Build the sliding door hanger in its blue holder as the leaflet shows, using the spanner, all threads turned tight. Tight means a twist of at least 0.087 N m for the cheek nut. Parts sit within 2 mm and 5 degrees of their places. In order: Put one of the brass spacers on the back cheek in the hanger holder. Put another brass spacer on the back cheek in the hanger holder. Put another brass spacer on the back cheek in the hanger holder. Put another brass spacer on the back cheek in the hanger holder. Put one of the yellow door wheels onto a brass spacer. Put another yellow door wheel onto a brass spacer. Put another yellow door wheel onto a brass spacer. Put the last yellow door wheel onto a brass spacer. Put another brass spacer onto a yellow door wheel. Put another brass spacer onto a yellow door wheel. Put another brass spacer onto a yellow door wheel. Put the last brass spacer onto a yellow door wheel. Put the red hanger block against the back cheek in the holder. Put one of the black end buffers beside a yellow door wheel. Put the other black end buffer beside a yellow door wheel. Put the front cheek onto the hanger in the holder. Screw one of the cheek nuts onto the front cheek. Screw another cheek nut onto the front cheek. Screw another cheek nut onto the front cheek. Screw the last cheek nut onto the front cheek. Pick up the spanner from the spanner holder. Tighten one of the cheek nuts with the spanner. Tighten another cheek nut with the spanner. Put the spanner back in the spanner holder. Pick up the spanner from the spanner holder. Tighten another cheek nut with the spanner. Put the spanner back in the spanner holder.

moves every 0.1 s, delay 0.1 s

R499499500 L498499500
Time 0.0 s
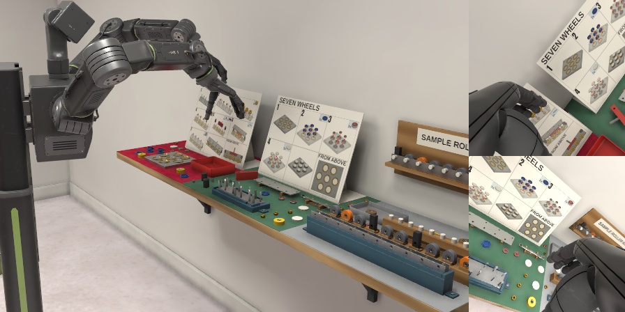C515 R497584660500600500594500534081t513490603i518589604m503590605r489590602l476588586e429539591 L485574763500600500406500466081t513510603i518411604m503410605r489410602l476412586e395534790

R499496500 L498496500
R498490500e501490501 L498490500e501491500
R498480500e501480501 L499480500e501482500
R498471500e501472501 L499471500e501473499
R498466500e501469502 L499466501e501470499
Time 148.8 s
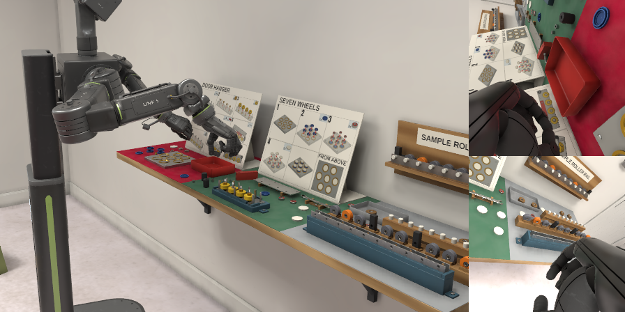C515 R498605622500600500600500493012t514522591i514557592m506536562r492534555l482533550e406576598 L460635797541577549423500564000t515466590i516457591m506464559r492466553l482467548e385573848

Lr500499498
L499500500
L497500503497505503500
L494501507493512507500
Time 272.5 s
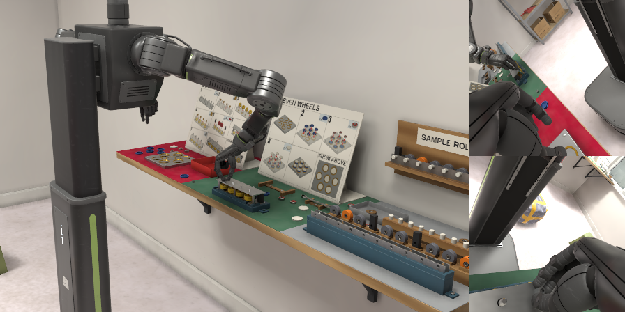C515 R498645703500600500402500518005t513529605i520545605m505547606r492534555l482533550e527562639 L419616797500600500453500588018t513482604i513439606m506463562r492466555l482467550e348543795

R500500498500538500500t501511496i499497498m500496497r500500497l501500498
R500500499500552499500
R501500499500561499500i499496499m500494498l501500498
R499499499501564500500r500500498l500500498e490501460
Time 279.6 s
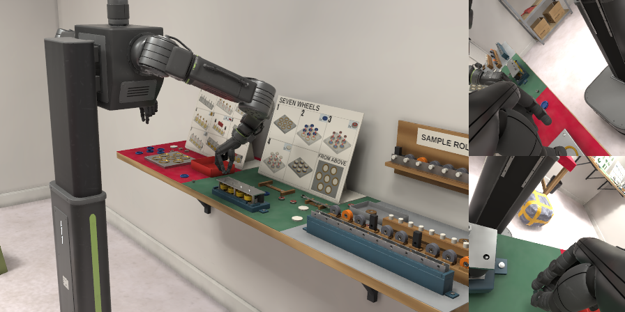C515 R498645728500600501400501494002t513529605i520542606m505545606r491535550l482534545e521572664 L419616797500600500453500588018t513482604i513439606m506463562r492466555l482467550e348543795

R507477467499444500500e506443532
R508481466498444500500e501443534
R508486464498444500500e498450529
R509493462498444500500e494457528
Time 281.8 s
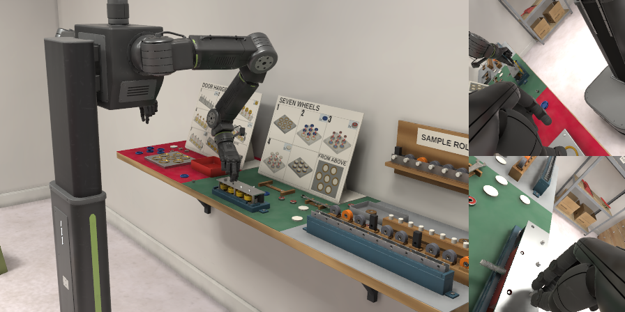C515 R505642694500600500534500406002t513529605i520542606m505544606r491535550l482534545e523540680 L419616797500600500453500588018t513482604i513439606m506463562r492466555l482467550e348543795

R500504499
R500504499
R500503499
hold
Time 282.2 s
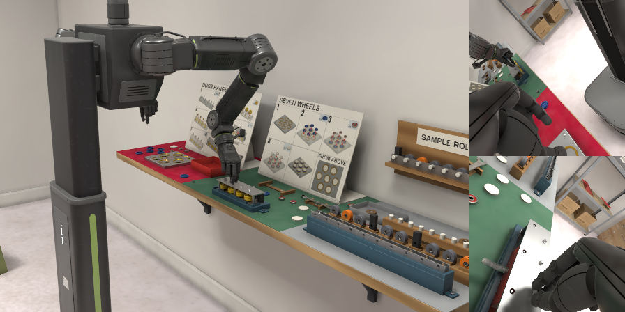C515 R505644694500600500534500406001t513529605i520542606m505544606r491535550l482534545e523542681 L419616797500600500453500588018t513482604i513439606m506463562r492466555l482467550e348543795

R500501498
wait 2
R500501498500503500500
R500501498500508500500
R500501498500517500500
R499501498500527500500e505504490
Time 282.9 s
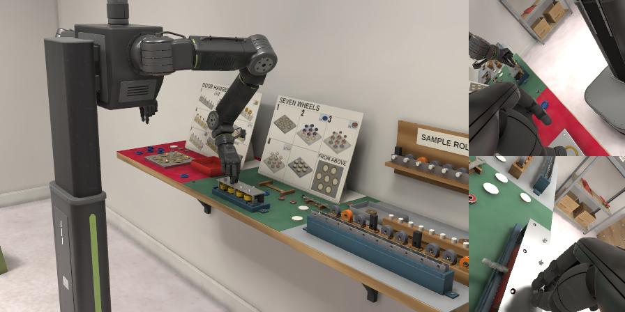C515 R505644694500600500532500405001t513529605i520542606m505544606r491535550l482534545e523542680 L419616797500600500453500588018t513482604i513439606m506463562r492466555l482467550e348543795

R499501497500544500500
R499501497500560500500
R499501498500572500500e514511462
R499501498500578500500
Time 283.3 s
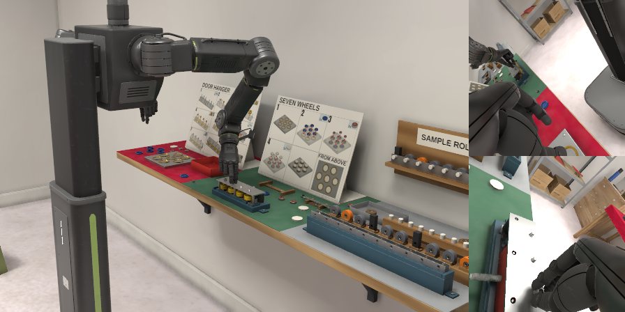C515 R505644694500600500495500400001t513529605i520542606m505543605r491535550l482534545e525544675 L419616797500600500453500588018t513482604i513439606m506463562r492466555l482467550e347544795

R499501499500580501500e514518440
R499501499500581501500e511526428
R499501499501581501500e507527420
R500501499500581500500
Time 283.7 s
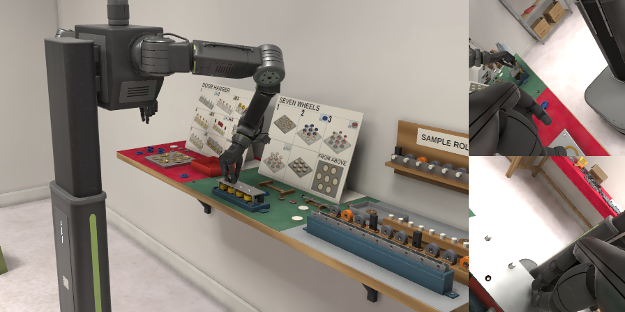C515 R504644694501600500424501435001t513529605i520542606m505543605r491535550l482534545e529549659 L419616797500600500453500588018t513482604i513439606m506463562r492466555l482467550e348543795

R500501499500581500500
R500500499500581501500
R500500499501581501500
R500500499501580501500e487500439
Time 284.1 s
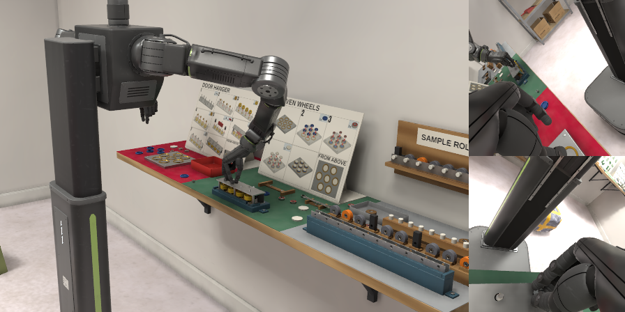C515 R504644694502600499401502514001t512529605i520542605m505543605r491535550l482534545e529553637 L419616797500600500453500588018t513482604i513439606m506463562r492466555l482467550e348543795

R501500499501573500500e485502446
R500500499502565501500e483508453
R499500499502559501500e478519455
R498500499503557501500e471531454
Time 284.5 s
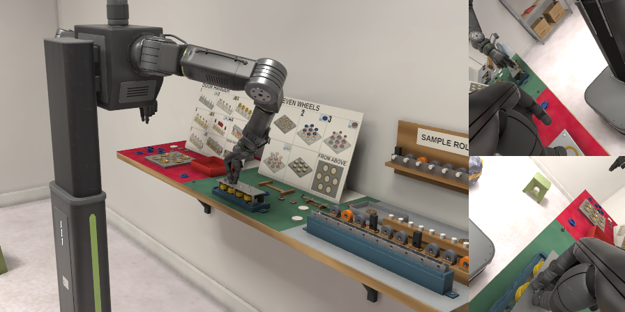C515 R505644694502600497440503580001t512530605i521543606m505545606r491535550l482534545e525554620 L419616797500600500453500588018t513482604i513439606m506463562r492466555l482467550e348543795

R499500499502558501500
R500500498502560500500
R502499498502563499500
R502499499502567498500
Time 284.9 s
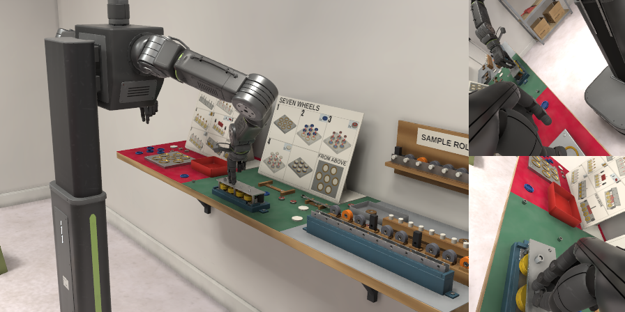C515 R504644694499600497494503600001t511530605i520541605m505545606r491535550l482534545e516563608 L419616797500600500453500588018t513482604i513439606m506463562r492466555l482467550e348543795

R502499499502570498500
R502500499502575498500
R501499499502571498500e482550523
R501499499502553498500
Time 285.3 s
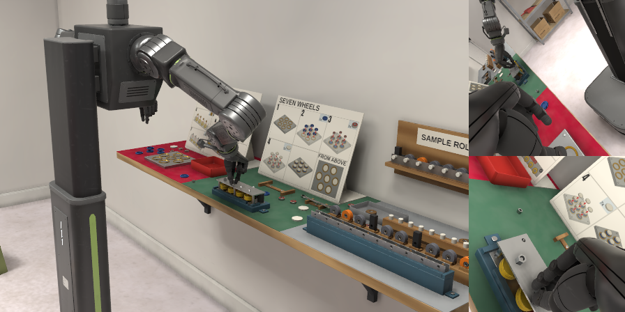C515 R504644694499600498559502580001t512530605i521542606m505545606r491535550l482534545e509575606 L419616797500600500453500588018t513482604i513439606m506463562r492466555l482467550e348543795

hold
hold
R500500498
hold
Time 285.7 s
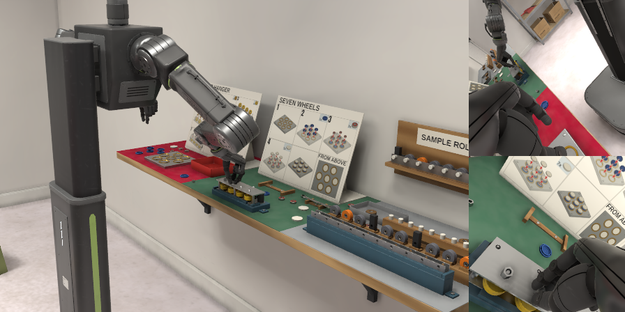C515 R505644694500600500588501547001t513530605i521542606m505544606r491535550l482534545e506584611 L419616797500600500453500588018t513482604i513439606m506463562r492466555l482467550e348543795

hold
R500500498500499500500t501506498i499498499m500497498
R500500498500497500500t500501500i500499500m500499500
R500499498500492500500t500499500i500501500m500501500
R500497498500487500500t500499500i500502501m500502500
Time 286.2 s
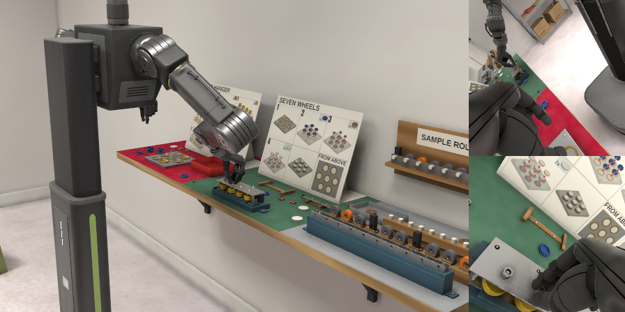C515 R505644694500600500589500546002t512529605i521542606m505545606r491535550l482534545e506584612 L419616797500600500453500588018t513482604i513439606m506463562r492466555l482467550e348543795

R499495498500476500500t500498500i500503501m500502500
R499492498500465500500t500497500i500503500m500503500
R499491498500450500500t500494499i499509499m500507499r500500501l500500501
R499491498500438501500i500513499m500508499r500499502l500500502
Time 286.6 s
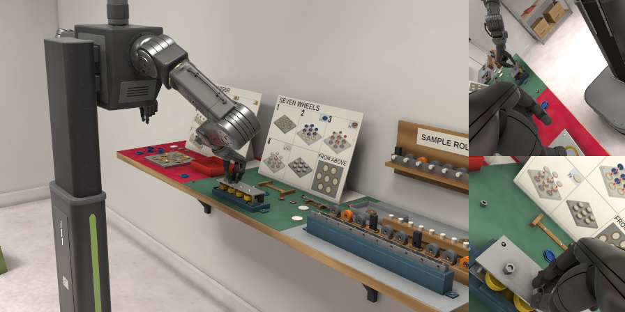C515 R505643694500600499578500563007t512527605i521545606m505547606r491535550l482534545e507580608 L419616797500600500453500588018t513482604i513439606m506463562r492466555l482467550e348543795

R499493498501431501500t500498499i499514496r500498503l500500503
R500495499502430501500i500506499e521456501
R501496500503433501500t500501500i500499500r500499502
R502496501503437501500l500500501
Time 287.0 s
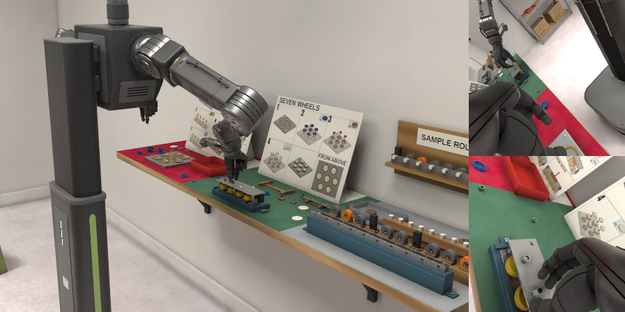C515 R504642693500600497521503598021t512523604i520558604m505555605r491533553l481534548e512567604 L419616797500600500453500588018t513482604i513439606m506463562r492466555l482467550e348543795

R503496501502439501500r500500501
R503496501502438501500r500501501
R502496501502434501500l501500501
R500496502502429502500r500501501e517503542
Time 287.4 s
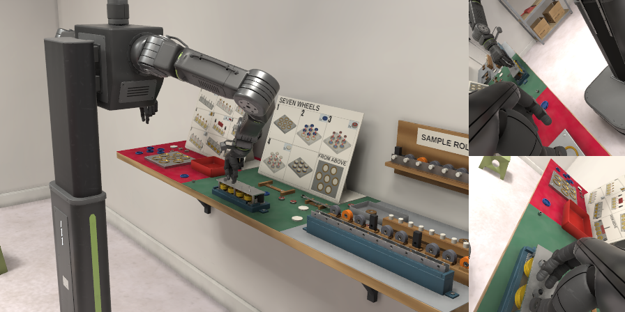C515 R504642693501600497457503590019t512524604i520555605m505555605r491533554l481534548e519559611 L419616797500600500453500588018t513482604i513439606m506463562r492466555l482467550e348543795

R499496502502426503500r500500501e517506551
R498497502501424503500l500499501e516506557
R499498501501423502500e514503562
R499498500500422501500e513495568
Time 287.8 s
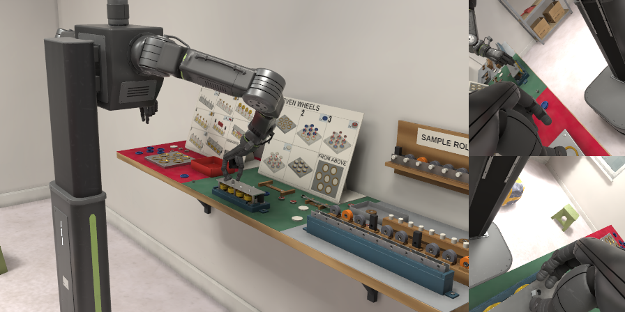C515 R505641693501600500407501537019t512524604i520555605m505555605r491533555l482534549e525560624 L419616797500600500453500588018t513482604i513439606m506463562r492466555l482467550e348543795

R499498500500422501500e512480576
R500499499499422500500e508470582
R501500499499423500500e502467581
R501502499499423499500e495468578
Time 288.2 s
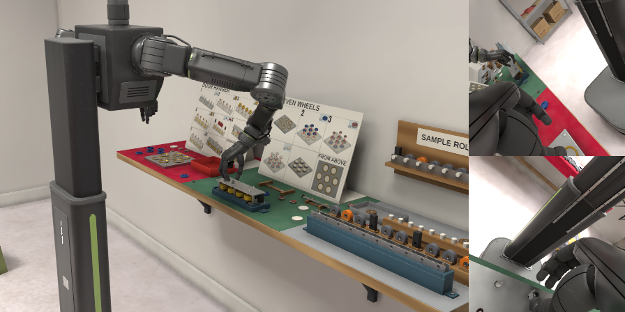C515 R504642694500600501409501458019t512524604i520555605m505555605r491533555l482533550e529556645 L419616797500600500453500588018t513482604i513439606m506463562r492466555l482467550e348543795

R501505499499423499500e489474572
R501506499499423499500e486481562
R501506499498426499500e484484554
R501504499499445499500e486489540
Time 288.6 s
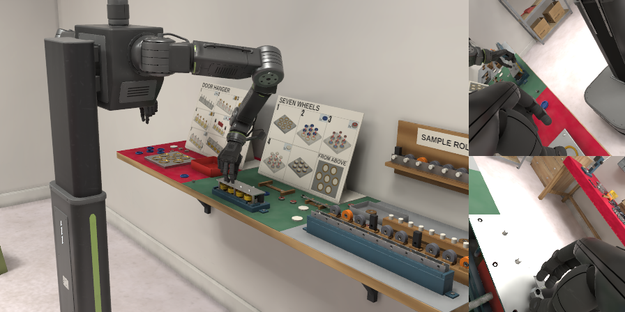C515 R504643694500600501466501406019t512524604i520555605m505555605r491533555l482533550e527548667 L419616797500600500453500588018t513482604i513439606m506463562r492466555l482467550e348543795

R500502499499466500500e491492524
hold
hold
hold
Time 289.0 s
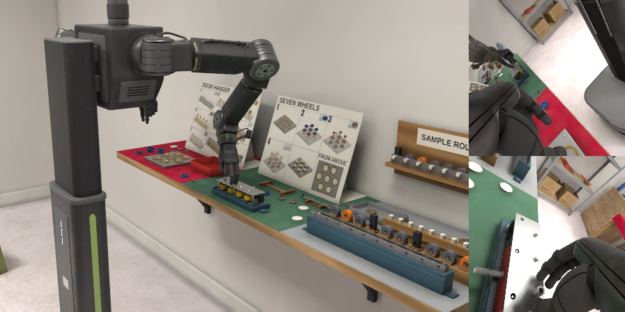C515 R504644694500600500513500401019t512524604i520555605m505555605r491533555l482533550e524545676 L419616797500600500453500588018t513482604i513439606m506463562r492466555l482467550e348543795

hold
R500500499500502500500t500503500i500499500m500497500
R500500499500503500500t500505500i500496500m500495500
R500500498500505500500t500505500
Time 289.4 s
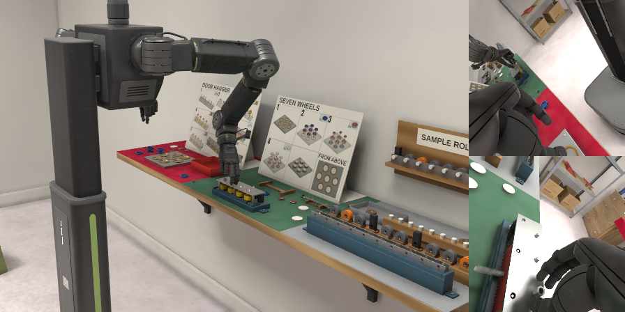C515 R504644694500600500514500401016t512525604i520554605m505554605r491533555l482533550e524545676 L419616797500600500453500588018t513482604i513439606m506463562r492466555l482467550e348543795

R500500498500506500500t500505500i500496500m500495500
R500500498500509500500t500505500i500496500m500495500
R500500498500513500500t500499500i500496500m500495500
R500500498500521500500t500499500i500496501m500495500
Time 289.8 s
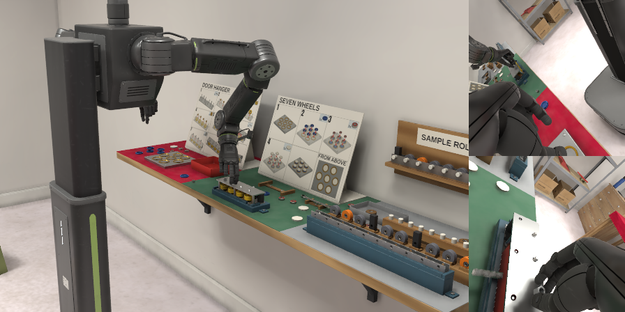C515 R505644694500600500507500400007t512529605i520549605m505547605r491533555l482533550e525545676 L419616797500600500453500588018t513482604i513439606m506463562r492466555l482467550e348543795

R500500498500532500500i500496500m500495500e505506486
R500500499500547500500i500494500
R500500499500560500500t501506499i499498499m500499499e510508467
R500500499500569500500t502511496i498497498m500497497r500501498l501500498
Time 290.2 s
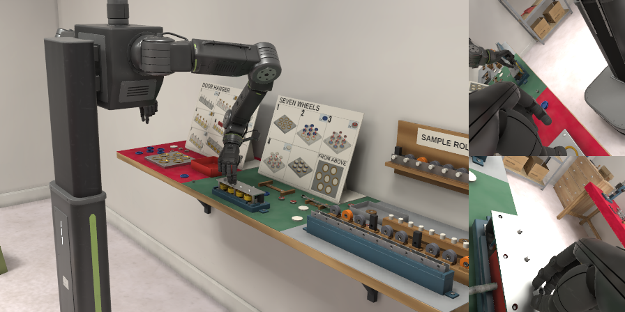C515 R504644694500600500473500404005t512527605i521545606m505544606r491533555l482533550e526547671 L419616797500600500453500588018t513482604i513439606m506463562r492466555l482467550e348543795

R500500500501573500500t502514496i498497498m500495497r500500497
R500499499500575500500e509514437
R500499499500576500500i499494498r500500498l501500498e505517430
R500499498500577500500m499495497r500500498
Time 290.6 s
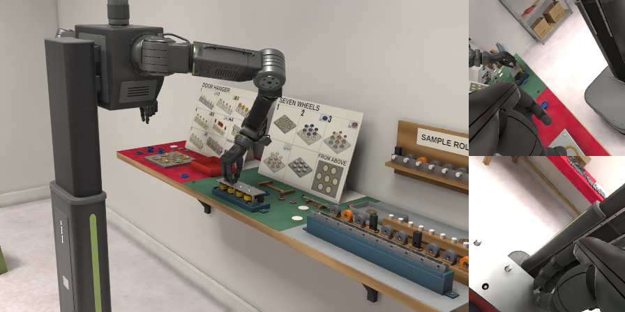C515 R504644694500600500414500448003t512530605i520546606m505544605r492533553l482533548e529550657 L419616797500600500453500588018t513482604i513439606m506463562r492466555l482467550e348543795

R501499498501577500500r500500498l500500498
R500499498501577500500e494501434
R500499498501577500500i499495498r500500498l500500498e490500437
R500499498501575501500e487501442
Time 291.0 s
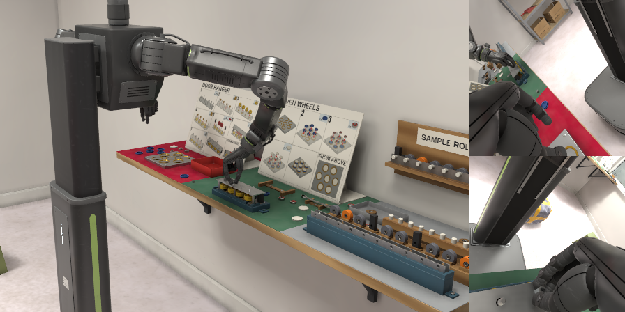C515 R504644694501600499403501526001t512530605i520545605m505544605r492533551l482533546e529554636 L419616797500600500453500588018t513482604i513439606m506463562r492466555l482467550e348543795

R500499498501572501500e485502446
R499499498502566501500t502510497m500495498r500501498l500501499e482509451
R498499499502560501500e478518453
R497499500503557501500t501507498i498494498l500501499
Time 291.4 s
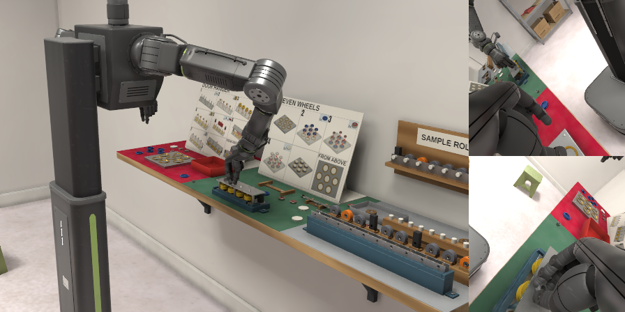C515 R505645694501600498447503585000t513532604i521546605m505545605r492534549l482534544e525554620 L419616797500600500453500588018t513482604i513439606m506463562r492466555l482467550e348543795

R498499499502556500500
R499499499502556499500
R500498499502557499500t501509497r500501499l500501499
R501498499502560498500
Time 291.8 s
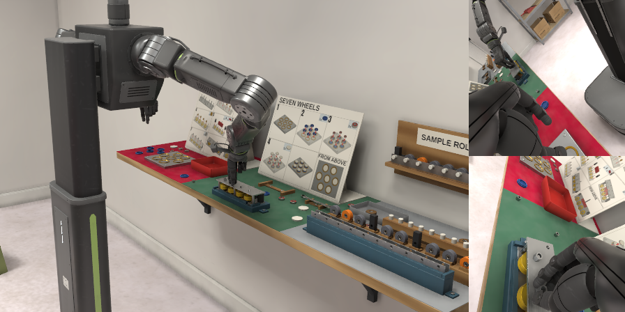C515 R504645694499600497501503600001t512531604i520545605m504545605r492534548l482534543e516562608 L419616797500600500453500588018t513482604i513439606m506463562r492466555l482467550e348543795

R500498499502563498500
R500499499502567498500
R500499500502571498500t500508497r499501500
R500499499502559498500m500493496
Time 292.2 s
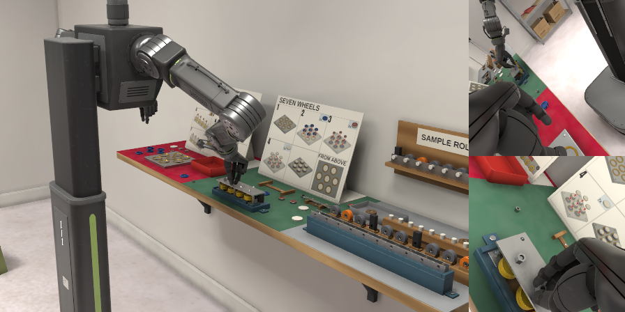C515 R504645694499600498561502579001t513532604i520546606m505544605r492535547l482535543e510573606 L419616797500600500453500588018t513482604i513439606m506463562r492466555l482467550e348543795

R500499499502539498500
hold
R500499499500508499500t499508497m500496498
Rt499506498i499496498m500497499
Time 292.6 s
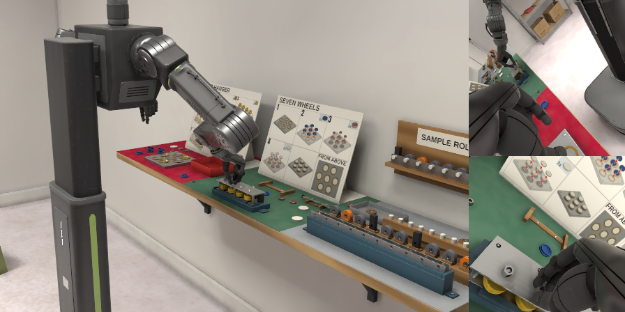C515 R505645694500600500588500547001t513531604i520545606m505543605r491536547l481535543e506584611 L419616797500600500453500588018t513482604i513439606m506463562r492466555l482467550e348543795

Rl501500501
Rr500500501
Rt499506498
R500499499500499500500t500503499i499498499m500498499
R500499499500497500500t500499500i500501500m500501500r500500499l500500499
R500498498500493500500
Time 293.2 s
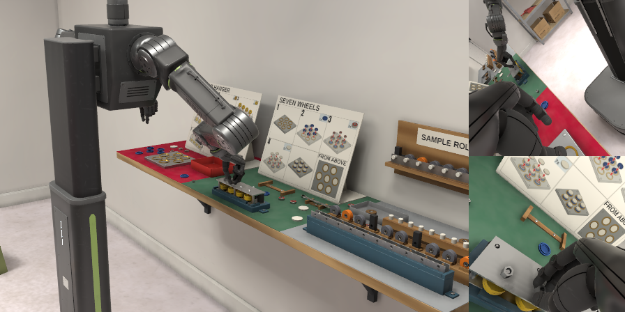C515 R505645694500600500589500545002t513530604i520545605m505544605r491536548l482535544e506585612 L419616797500600500453500588018t513482604i513439606m506463562r492466555l482467550e348543795

R500497498501489500500t500499500i500502500m500502500
R499495499501480500500t500498500i500502500m500503500
R499493499501469500500t500496500i500504500m500504500
R500492499500455500500t500494500i500508500m500509500r500499503l500499503
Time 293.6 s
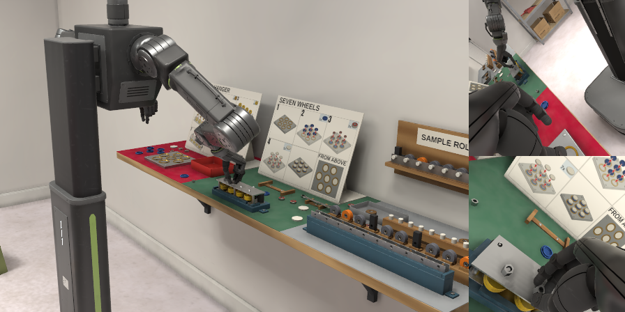C515 R505644694500600500584500554006t513528605i521548605m505546605r491535547l482535543e506582610 L419616797500600500453500588018t513482604i513439606m506463562r492466555l482467550e348543795

R500491499500441500500t500497500i500506500e516454482
R500493499500432501500r500499506l501498505e519451488
R500494499501428501500l500500503
R501496499502430501500r500500504l500500502
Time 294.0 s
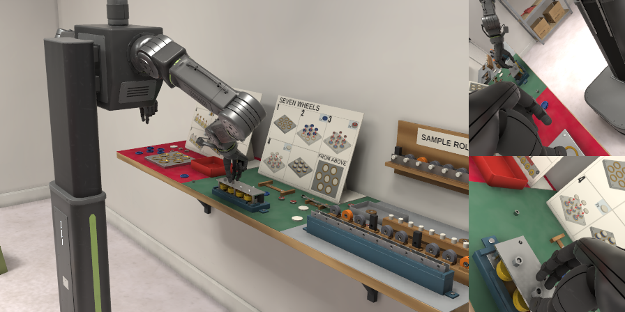C515 R504642694500600498544502590018t513524605i520555605m505555605r491534551l482534546e510571605 L419616797500600500453500588018t513482604i513439606m506463562r492466555l482467550e348543795

R501496500503435501500l500500501
R503496501503438501500l500500501e526471530
R503496501502438500500r500500501e523482534
R503497502502435501500i499500500l501500501e520493538
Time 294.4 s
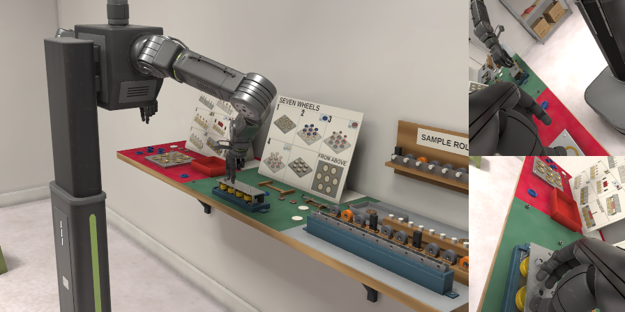C515 R504642693500600498474502597018t513524605i520555605m505555605r491534555l482534548e517560609 L419616797500600500453500588018t513482604i513439606m506463562r492466555l482467550e348543795

R500497501502430502500
R499497501501425503500
R498497501501423503500l500499501e516506557
R498497501500422502500
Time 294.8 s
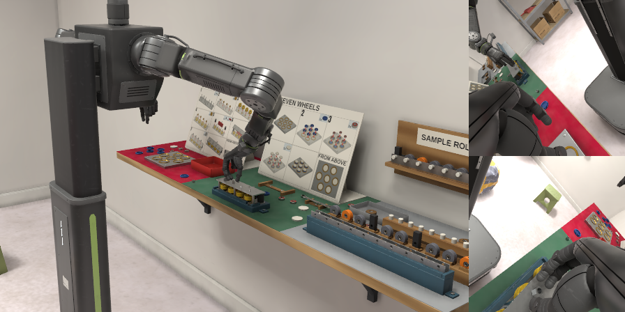C515 R505642693502600499418502557018t513524605i520555605m505555605r491534555l482533549e523559620 L419616797500600500453500588018t513482604i513439606m506463562r492466555l482467550e348543795

R499498500500421501500e514494570
R499498500499421501500e512482576
R500499499499421500500e508473582
R500500499499421500500e502467582
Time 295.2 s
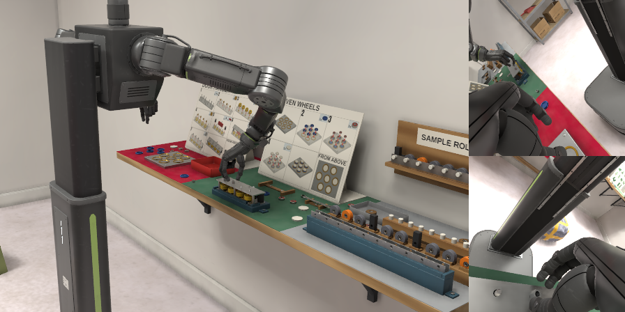C515 R504642694500600501402501480018t513524605i520555605m505555605r491534555l482533550e528559639 L419616797500600500453500588018t513482604i513439606m506463562r492466555l482467550e348543795

R501502499499421499500e495471578
R501504499498421499500e489472574
R501505498498422499500e485479566
R501506498498422499500e484484555
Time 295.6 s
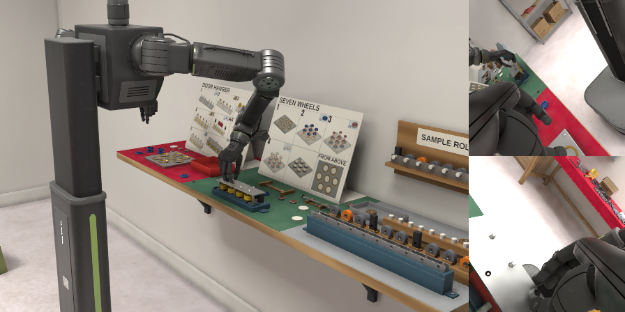C515 R504643694500600502448501414018t513524605i520555605m505555605r491534555l482533550e528550662 L419616797500600500453500588018t513482604i513439606m506463562r492466555l482467550e348543795

R501504499499438499500e486490540
R501503499499460499500
hold
hold
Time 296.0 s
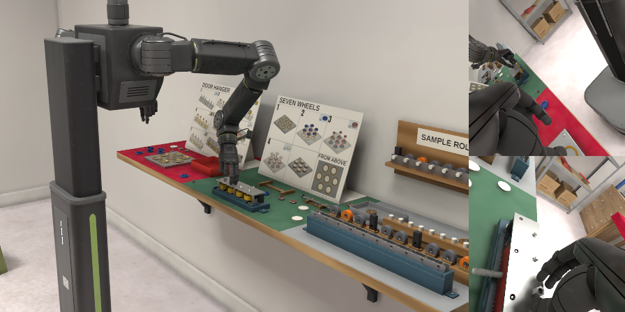C515 R504644694500600500515500401018t513524605i520555605m505555605r491534555l482533550e525546675 L419616797500600500453500588018t513482604i513439606m506463562r492466555l482467550e348543795

R500500499500497500500
hold
hold
R499499499500501500500t500501500i500499500m500499500
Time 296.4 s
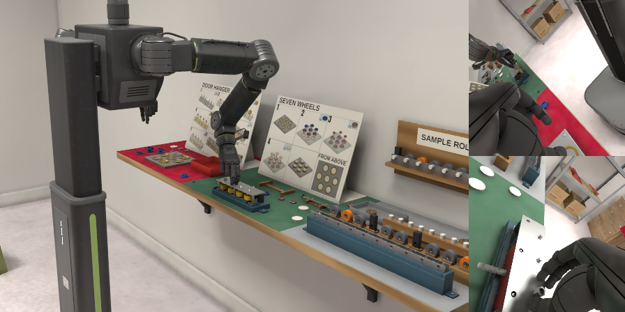C515 R505644694500600500521500402018t513524605i520555605m505555605r491534555l482533550e524545677 L419616797500600500453500588018t513482604i513439606m506463562r492466555l482467550e348543795

R499499498500503500500t500505500i500495500m500495500
R500500498500505500500
R500500498500506500500t500505500i500495500m500495500
R500500499500509500500t500505500i500495500m500495500
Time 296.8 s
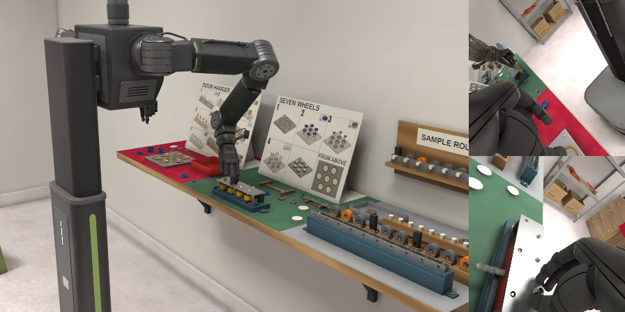C515 R504644694500600500519500402011t513528605i520551605m505551605r491534555l482533550e524546676 L419616797500600500453500588018t513482604i513439606m506463562r492466555l482467550e348543795

R500500498500513500500t500499500i500495500m500495500
R500500498500521500500t500499500i500494500m500495500
R500500498500532500500i500494500m500495500
R500500499501547500500t501509498i500499499m500499499e508509476
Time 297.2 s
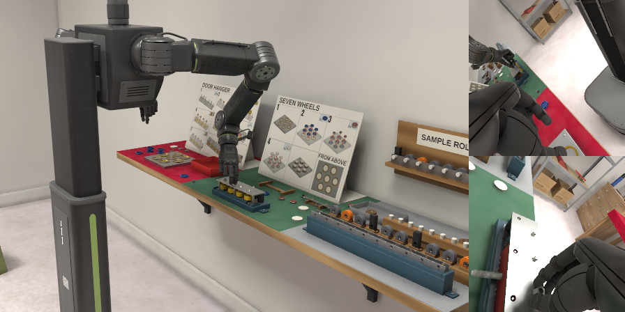C515 R504644694500600500504500400006t513527605i520546606m505545606r491534555l482533550e525546675 L419616797500600500453500588018t513482604i513439606m506463562r492466555l482467550e348543795

R500500499500561500500i499498498m500499498r500500498l501500498
R500500499500571500500t501510497m500499498e511509458
R500500499500575500500i499496498m500497498r500500498
R500500499501577500500t501509497r500500498l501500498
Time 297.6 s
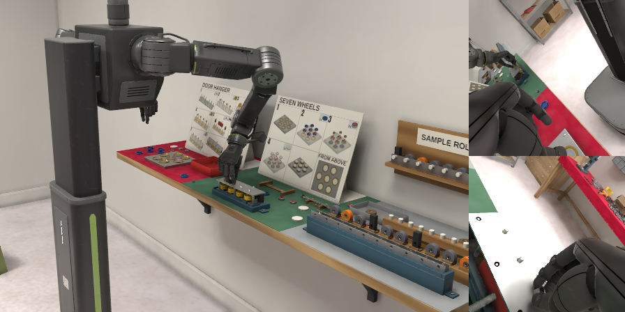C515 R504644694500600500445500416003t512530605i520546605m505545605r491534554l482533548e527549666 L419616797500600500453500588018t513482604i513439606m506463562r492466555l482467550e348543795

R500499498501578500500t502510497i499495498r500500498
R500499498501578501500r500500498l500500498
R500499498500579501500t502511497m500497498r500500498l500500498e497512427
R500499498500579501500r500500498
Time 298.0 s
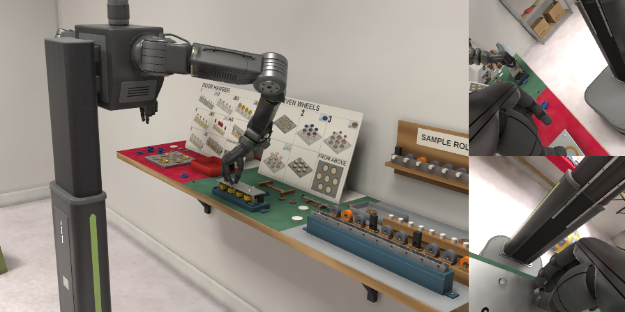C515 R504645694501600500402501482002t512530604i520545605m505545604r492534552l482533546e530552648 L419616797500600500453500588018t513482604i513439606m506463562r492466555l482467550e348543795

R500499498500578501500
R500499498501576500500r500500498l500501498e487501439
R499499498501573500500e485502446
R499499499501567500500e484505452
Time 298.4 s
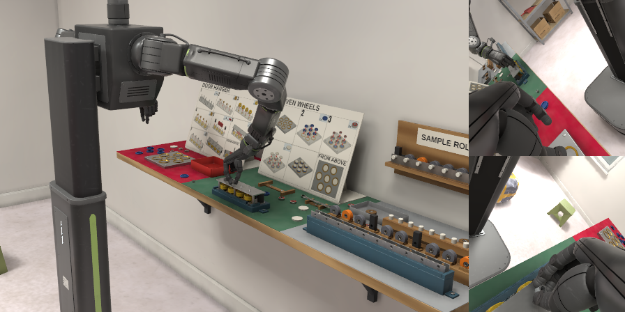C515 R505645694501600498420502559001t512532604i520545605m505546604r492534549l482533544e527554628 L419616797500600500453500588018t513482604i513439606m506463562r492466555l482467550e348543795

R498499500502560501500m500496499r500501499l500501499e480515455
R497499500503556501500
R498499500503555501500t502508497m499494498r500501499
R499499499502556500500m499496498r500501499l500501500
